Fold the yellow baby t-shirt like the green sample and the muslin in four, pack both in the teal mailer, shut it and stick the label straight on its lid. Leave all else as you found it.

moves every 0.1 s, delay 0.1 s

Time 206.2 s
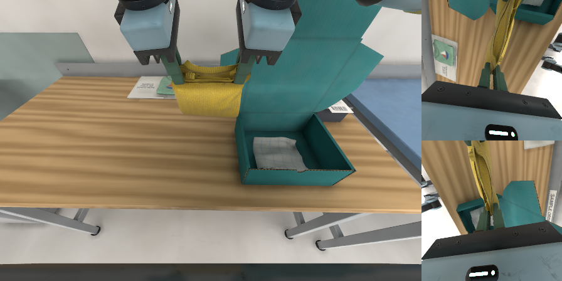C550 R515534319491594534500466594008e594506286 L487534320509594534500534406008e410499280 E500550

B502463499
B502463499
B503464499
B503466499
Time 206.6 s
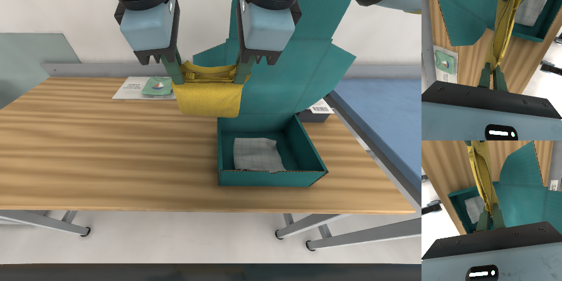C550 R515534319491594534500466594008e594507286 L487534320509594534500534406008e410499280 E500550

B502468500
B502470500
B502472499
B502474499
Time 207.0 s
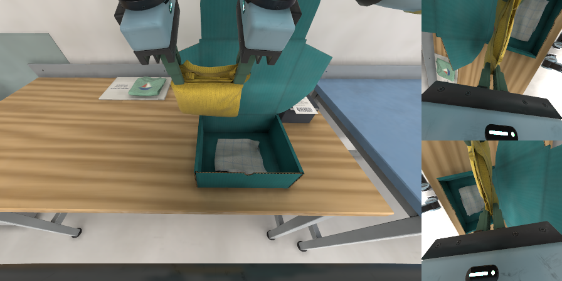C550 R515534319491594534500466594008e594507286 L487534320509594534500534406008e410499280 E500550

B501476499
B501479500
B501481500
B501484500
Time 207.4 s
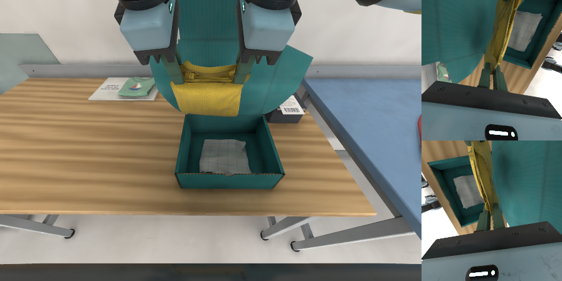C550 R515534319491594534500466594008e593507286 L486534320509594534500534406008e409499280 E500550

B501487499
B501490499
B501492500
B500495500
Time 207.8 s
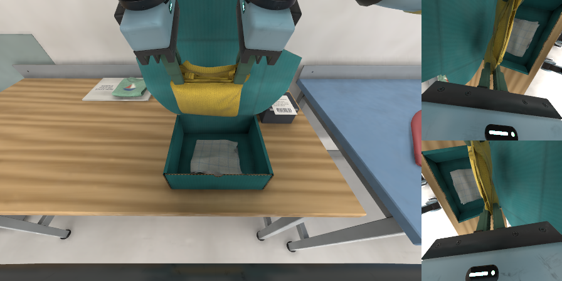C550 R515534319491594534500466594008e592506286 L486534320509594534501534406008e409499280 E500550

hold
hold
hold
hold
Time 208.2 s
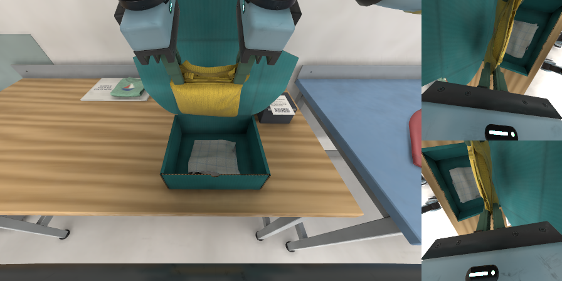C550 R515534319491594534500466594008e592507286 L487534320509594534501534406008e408499280 E500550

hold
hold
hold
hold
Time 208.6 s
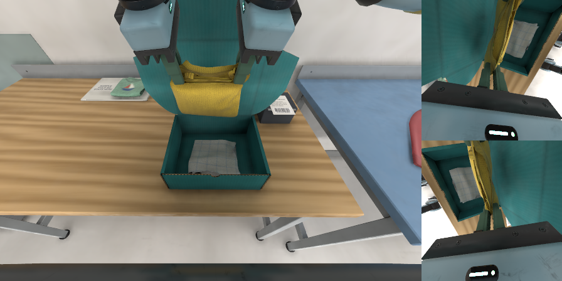C550 R515534319491594534500466594008e592506286 L487534320509594534501534406008e408499280 E500550

hold
hold
hold
hold
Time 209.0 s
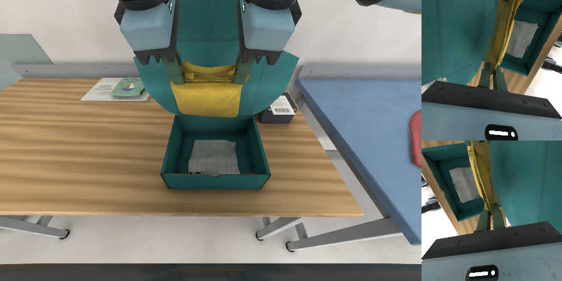C550 R515534319491594534500466594008e592506286 L487534320509594534500534406008e408499280 E500550

hold
R501501501 L501501501
R501503502 L501503502
R502507504 L502507504
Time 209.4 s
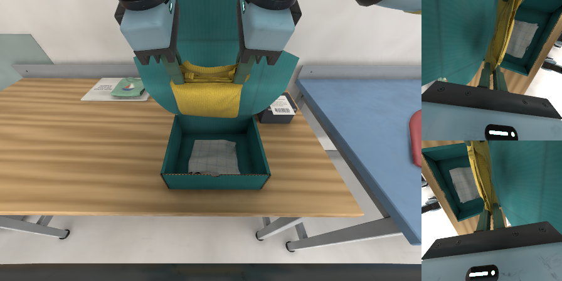C550 R515534320491594534500466594008e592507286 L487534321509594534500534406008e409500280 E500550

R504510505 L503510505
R505514507 L505514507
R506517508 L506517508
R505520509 L505520509
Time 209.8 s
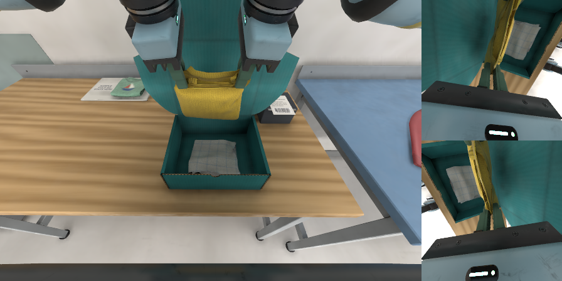C550 R517539322491594534500466594008e594511287 L488539323509594534500534406008e410503283 E500550

R505522508 L505521508500501500500
R504523506 L504522507
R503523505501501500500 L502523505e501508504
R501523504 L501524504e499507503
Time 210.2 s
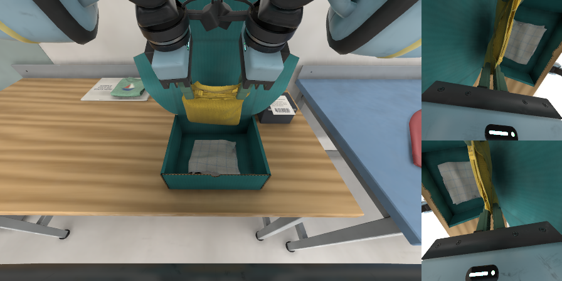C550 R519549325491594534500466594008e597516288 L490548327509594534500534406008e411507285 E500550

R500523503 L500524503
R500523503500500500500 L499524502
R500525501e503509501 L499524501
R500523497499500500500 L500522497499500500500
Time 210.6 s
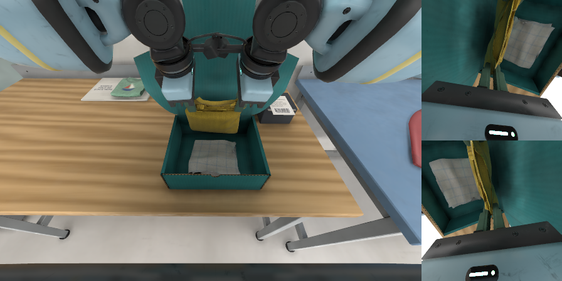C550 R519559327491594534500466594008e597521289 L490559328509594534500534406008e410512287 E500550

R500521493498500500500 L500521492498500500500
R500520488497500500500 L500520487497500500500
R500519485497500500500 L500519484497500500500
R500518484497500500500 L500518483497500500500
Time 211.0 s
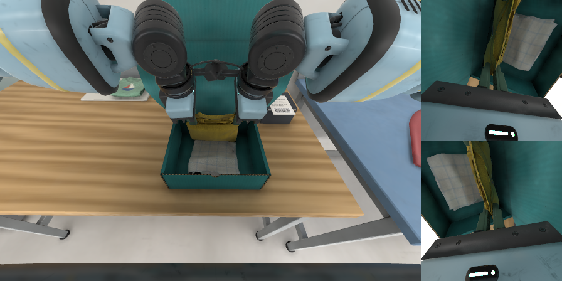C550 R519567324491594532501468595008e598524289 L490567325509594532500532405008e410515288 E500550

R500516485497500500500 L500516485497500500500e498502500
R500513488497500500500 L500512488497500500500e499501500
R500509491498500500500 L500509490497500500500
R500506494498500500500 L499507493
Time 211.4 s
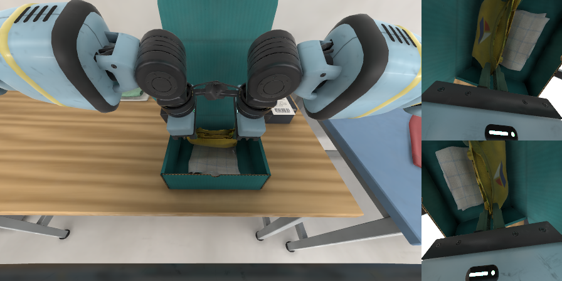C550 R519575317491596527500473596008e599528289 L490574318509596527500527404008e409517288 E500550

R500504496 L499504496
hold
hold
hold
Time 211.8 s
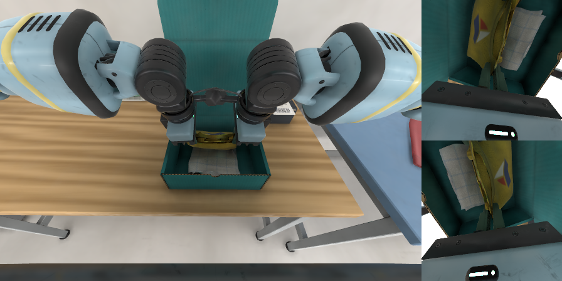C550 R519576316491596526500474597008e600529289 L490576317509596526500526403008e408518288 E500550

hold
R500503498 L500503498499500501500
R500506495499500500500 L500506495
R500511492498500500500 L500511492498500500500
R500515490497500500500 L500515490497500500500
R500517490497500500500 L500518489497500500500
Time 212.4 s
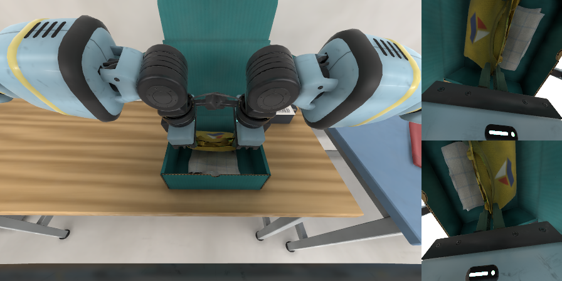C550 R519580313491597524500476597008e600531289 L490579314509597524500524403008e409520289 E500550

R500518490497500500500 L500518490497500500500
R500518491497500500500e502506500 L500518491497500500500
R500517492497500500500 L500517491497500500500
R500514493 L500513493497501500500
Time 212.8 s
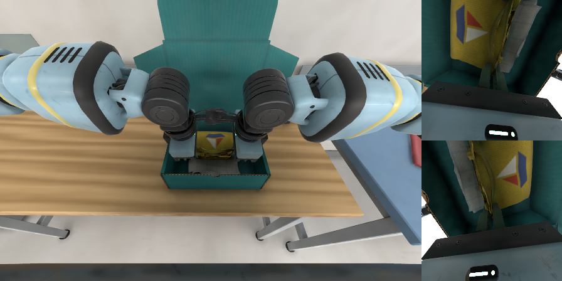C550 R519588309491598519500480598008e600534289 L490587310508598519500519402008e409524290 E500550

R500509495498500500500 L500509496
R500504498 L500505499499500500500
hold
hold
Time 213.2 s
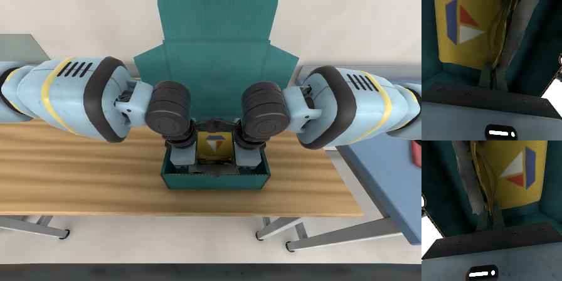C550 R519591308491598517500483598008e600536290 L490591309509598517499517402008e409526290 E500550

hold
hold
R500500499499500500510 L500499498499500500510
R500499497498500500515 L500499497498500500515
R500499496497500500500 L499499496497500500500
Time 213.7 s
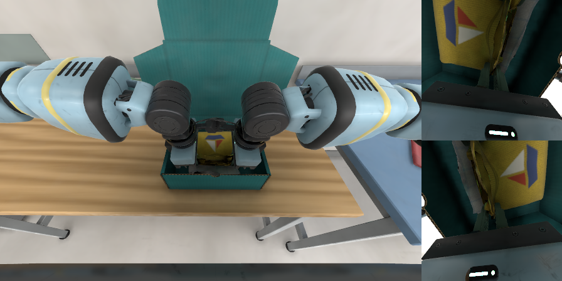C550 R519591307491598516500484599022e600536290 L490590308509598516499516401017e409526290 E500550

R500499496496500500508 L500499496496500500508
R500499496496500500500 L500499496496500500500
R500499495497500500507 L500499495497500500506
R500499495497500500500 L500498495497500500500e500496499
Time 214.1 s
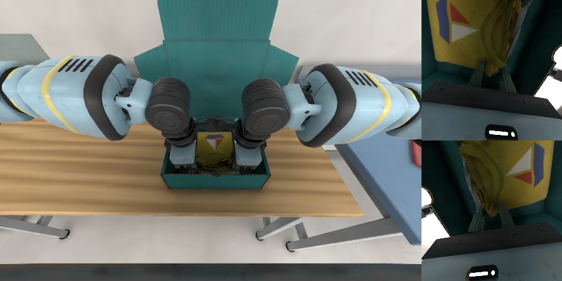C550 R519590305491599511500489599038e600536290 L490590306509599511499511401037e408526290 E500550

R500499495496500500506 L500498495496500500507
R500499496496500500500 L500498496496500500500
R500498497497500500500 L500499497
L500499498499500500500
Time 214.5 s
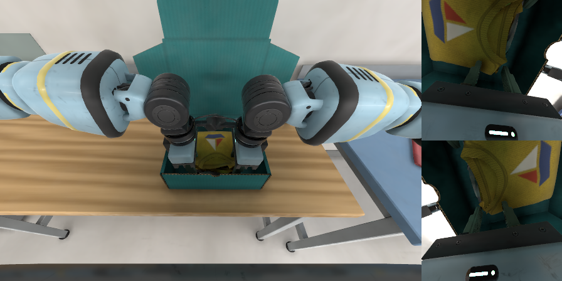C550 R519589303491599505500495600044e600536290 L490589304509599506499506400044e409525290 E500550

R500498500 L500498499499500500500
hold
hold
hold
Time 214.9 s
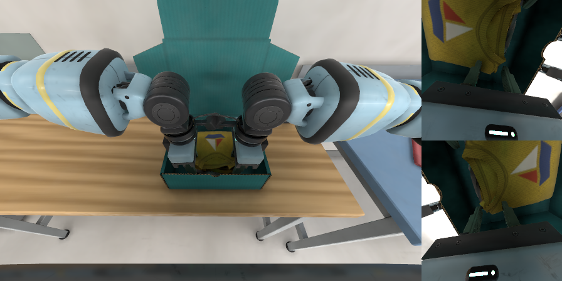C550 R519589303491599505500495600044e600536290 L490588304509600505499505400044e409525290 E500550

R500495500 L500495500
R500488500 L500488500
R500477500 L500477501
R500468500e500479498 L500468501
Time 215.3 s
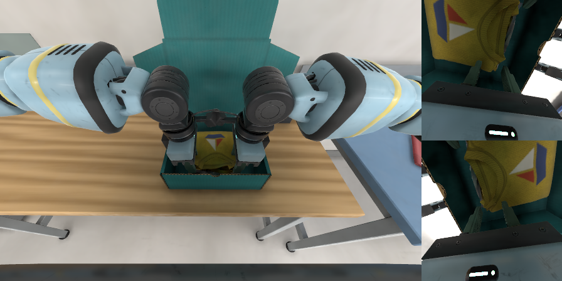C550 R519583303491599505500495600044e600533289 L490583304509600505499505400044e408523289 E500550

R501463501502500500500 L500463501502500500500
R502461502504500500500 L499462502504500500500
R504462502505500500500 L496462503505500499500
R506462503506500501500 L494462504506500498500
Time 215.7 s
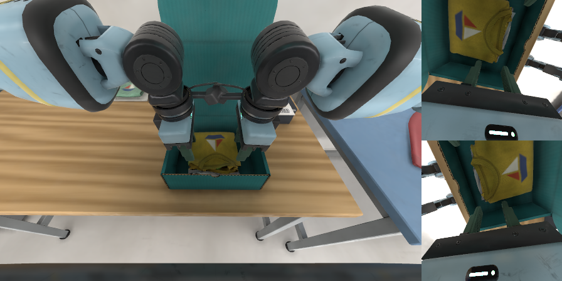C550 R519570304491599509500491600044e600527289 L490570305509599509499509400044e408517288 E500550

R511465503506500503500 L489465503507500497500e486484487
R515469503507500503500 L486469503507501497500e482486485
R514477502506500502500 L487477502505501498500e484492488
R510486502503500502500 L490486502503500499500e489495492
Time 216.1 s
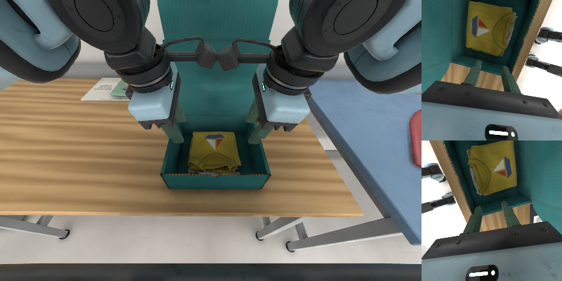C550 R525554305487597520501480598044e606519284 L484554306513597519499519402044e400509281 E500550

R505494502501499501500 L495494501502500499500
hold
hold
hold
R500499500 L500499501
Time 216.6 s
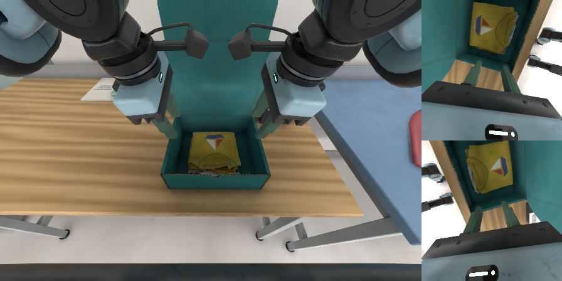C550 R526553305486597520500479598044e608519283 L483552306514597521499521402044e399509280 E500550

R500494500e499501502 L500494500e501505504
R500488499e497500503 L500488500e502507506
R500484500501501500500e496497503 L500484500e502502506
R500480500e496493502 L500480500e503496504
